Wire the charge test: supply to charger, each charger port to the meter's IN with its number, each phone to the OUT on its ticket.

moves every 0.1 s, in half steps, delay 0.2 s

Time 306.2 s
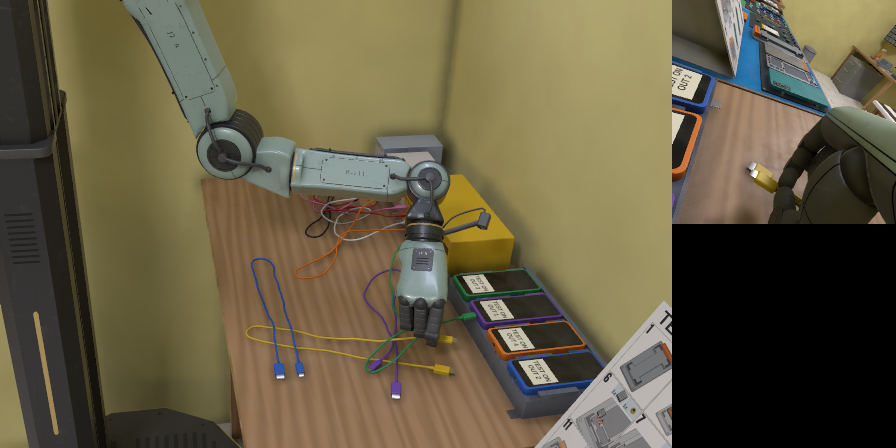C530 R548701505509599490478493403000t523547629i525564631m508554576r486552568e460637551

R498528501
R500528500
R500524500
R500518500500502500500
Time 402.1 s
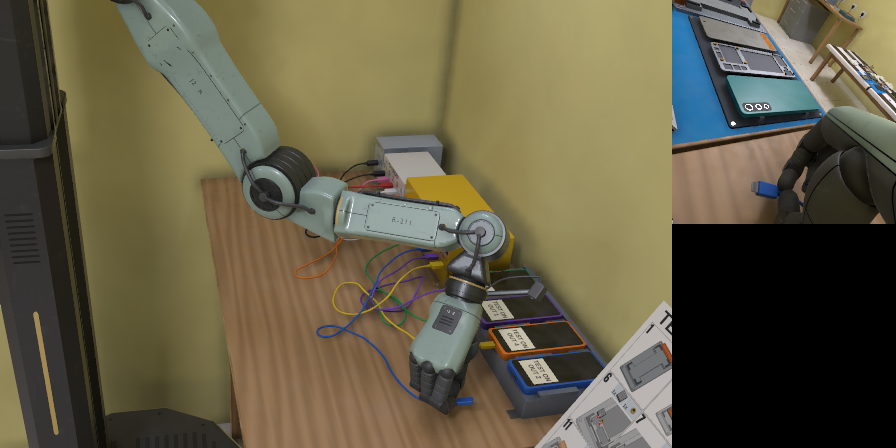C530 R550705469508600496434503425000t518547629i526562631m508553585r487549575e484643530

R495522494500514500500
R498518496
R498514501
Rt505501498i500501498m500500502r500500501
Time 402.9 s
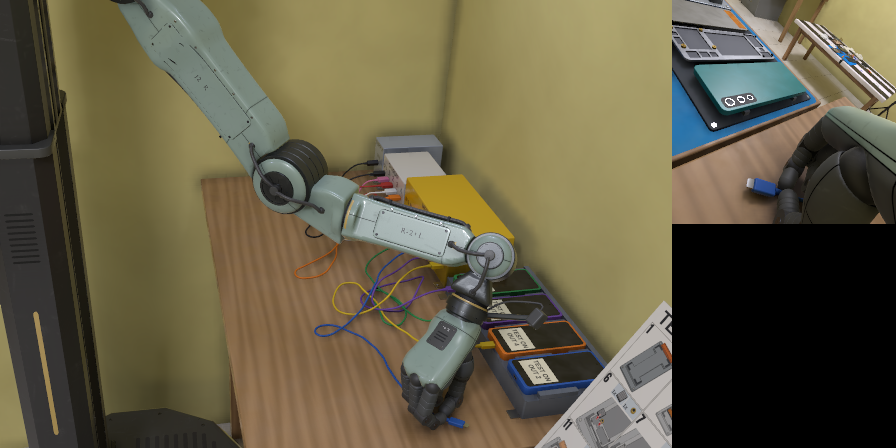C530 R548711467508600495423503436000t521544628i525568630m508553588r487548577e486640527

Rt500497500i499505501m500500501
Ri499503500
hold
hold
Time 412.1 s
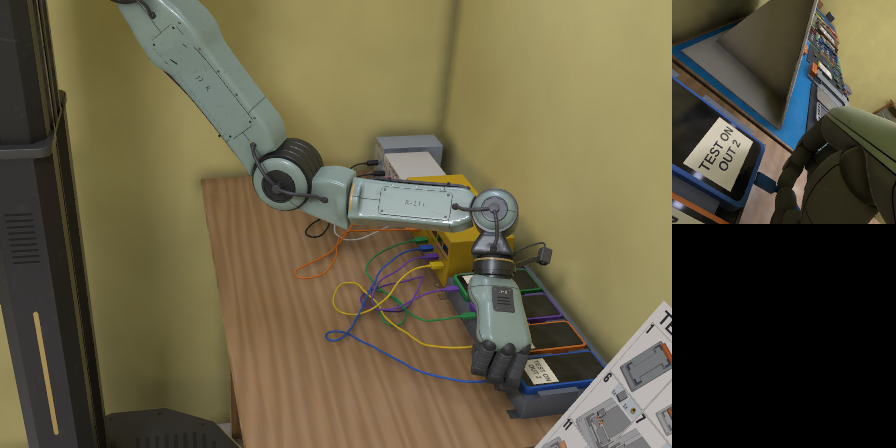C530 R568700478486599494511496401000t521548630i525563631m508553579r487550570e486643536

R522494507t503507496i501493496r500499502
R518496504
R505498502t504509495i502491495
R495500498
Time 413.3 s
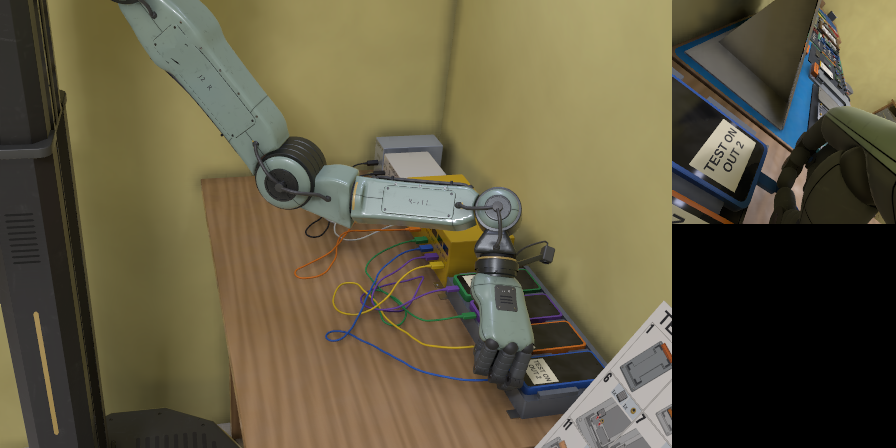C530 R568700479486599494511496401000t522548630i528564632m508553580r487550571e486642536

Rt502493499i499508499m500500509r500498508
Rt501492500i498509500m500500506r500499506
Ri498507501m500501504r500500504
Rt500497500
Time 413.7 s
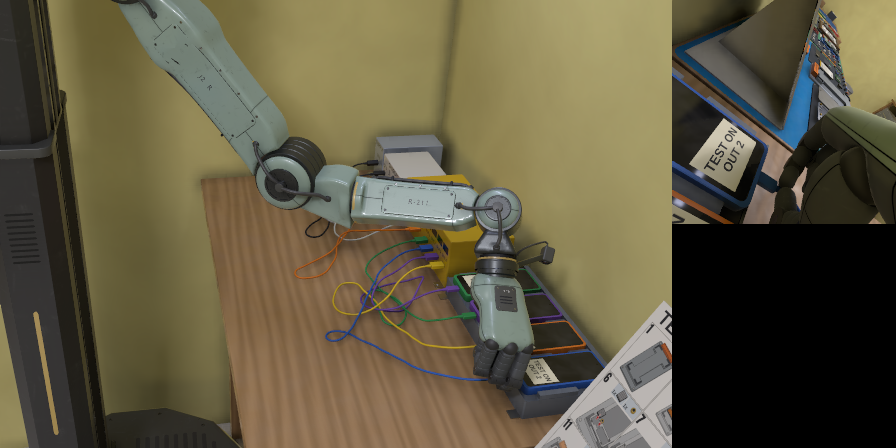C530 R569700479486599494511496401000t523544628i525569630m508552587r487548577e486642536

hold
Rm500500501
Ri500499500
R497498499
R493482499500500496500
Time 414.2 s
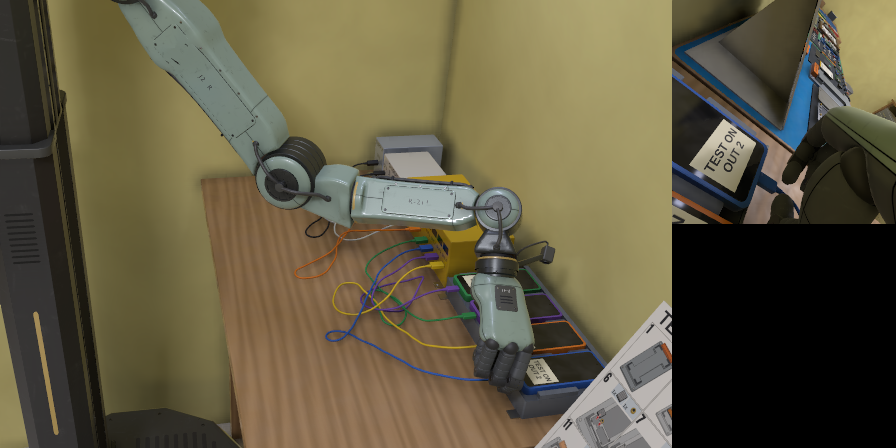C530 R569700479486599494511496401005t522539629i524573631m508553590r487549580e486642536

R486464499502500490500
R470458495504498486500
R457458491505498484500
R450460490507498483500
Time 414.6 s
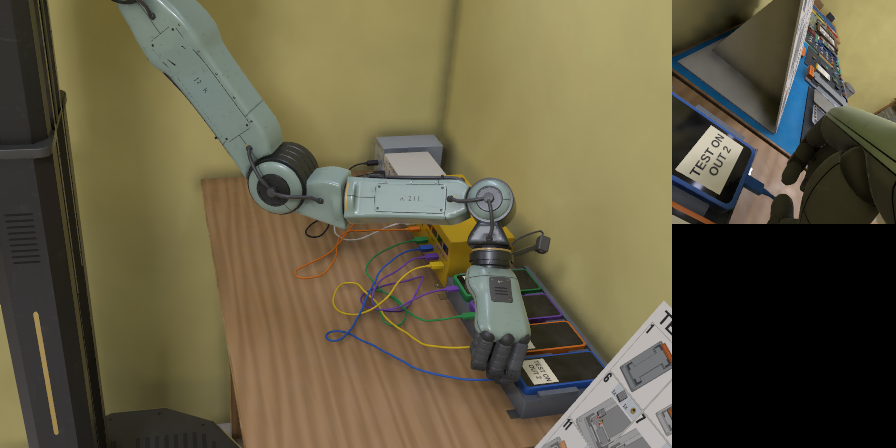C530 R565694478493600496512496401004t522539629i524573631m508553590r487549580e480647537

R441464486509496482500
R433470484511494478500
R426470480513494477500
R422468480513494477500
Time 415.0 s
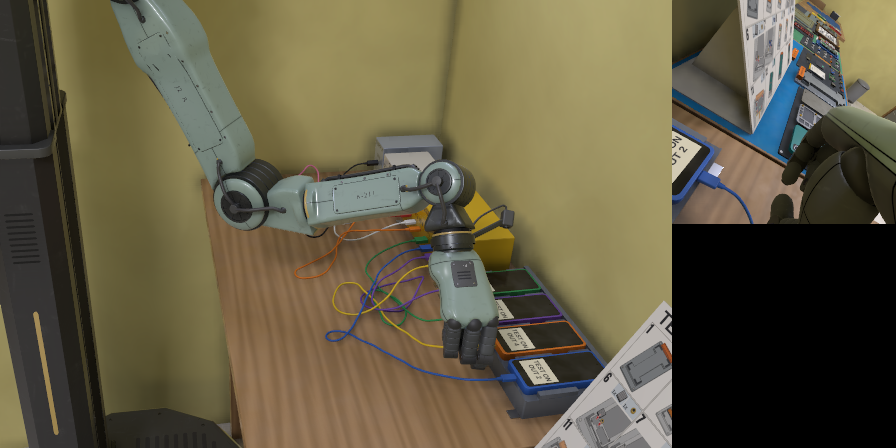C530 R555686476506600500514500401004t522539629i524573631m508553590r487549580e469653537

R422468480515494476500t500498500i500503500
R433474484514494479500t500494500i499506500
R448480487510496485500t500491500i499509500
R463486490508498489500t500489500i499510500
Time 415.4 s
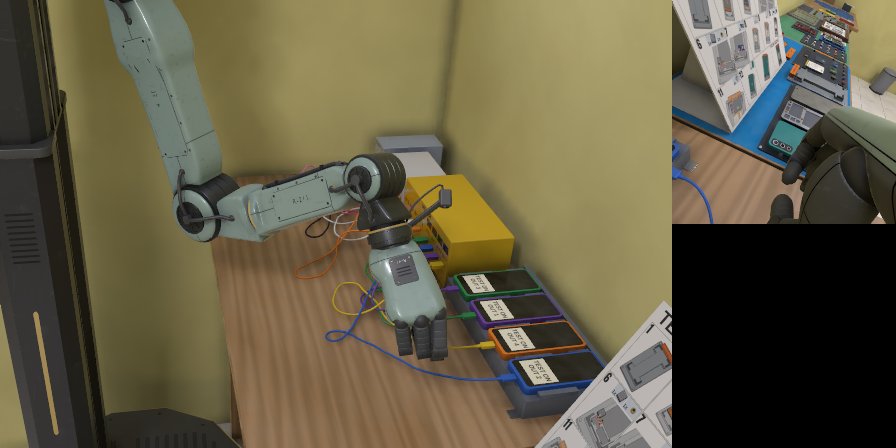C530 R539679472524596511519507402006t522538629i524574631m508553590r487549580e452660537

R476490492505498493500t500489500i499511500
R487496498t498489505i498511504
R497498499i498507505
hold
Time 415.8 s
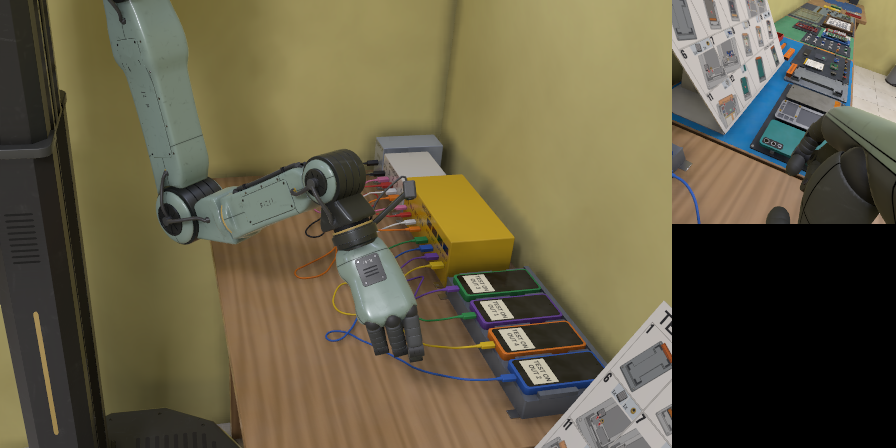C530 R531676471531594517522510403028t522524630i522589632m508553590r487549580e444662538

hold
Rt499500501
Rt500500501
Rt501500500
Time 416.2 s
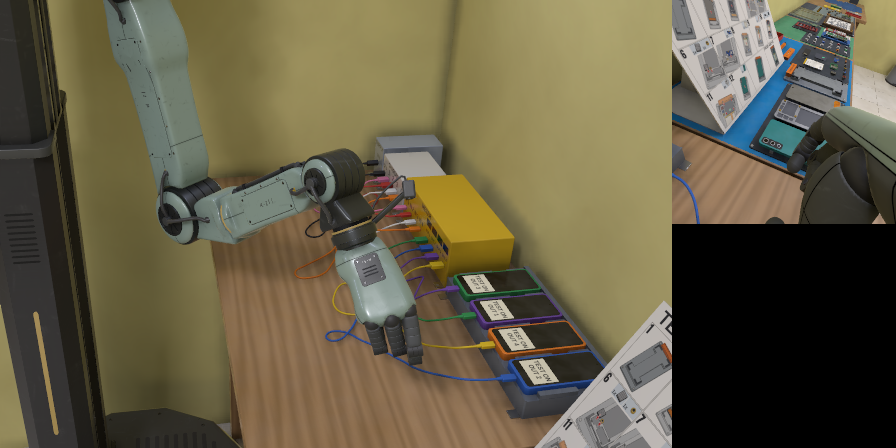C530 R532676471531594517522510403034t520519634i521593636m508553590r487549580e445662538

hold
hold
hold
hold
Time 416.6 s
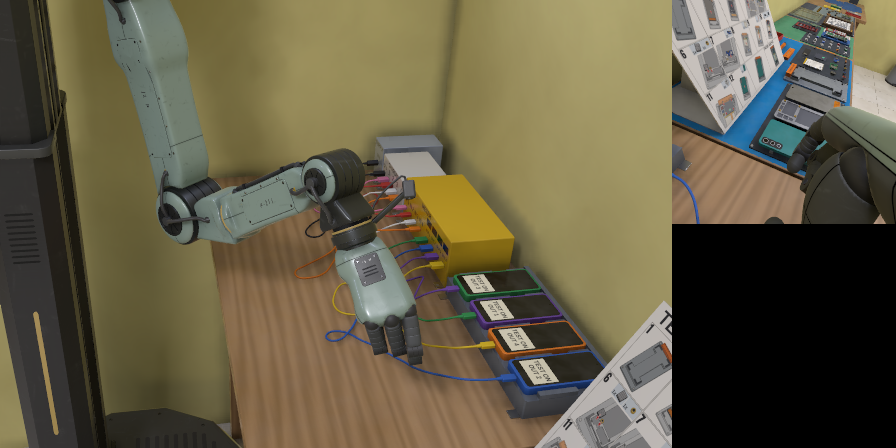C530 R532676471531594517522510403034t521520634i521593636m508553590r487549580e445662538

hold
hold
hold
hold
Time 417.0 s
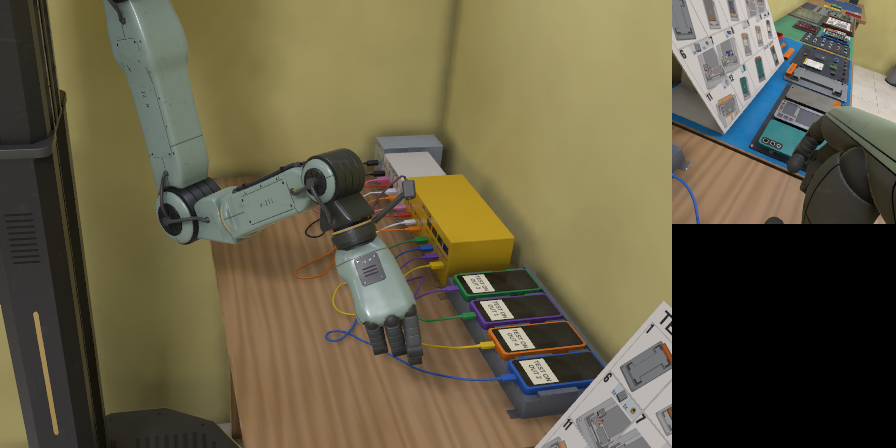C530 R532676471531594517522510403034t521520634i521593636m508553590r487549580e445662538

done
